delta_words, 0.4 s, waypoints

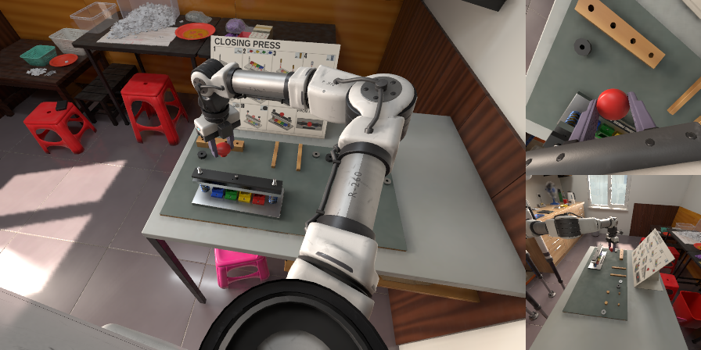R -118 520 517, 0 100 1, 79 -1 62, 44. Base. Camera 1415, 0 78 63, 100 0 0

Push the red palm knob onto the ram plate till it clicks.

R right 28 up 54 near 67 tipnear 1 ccw 17 close 9 B500500500
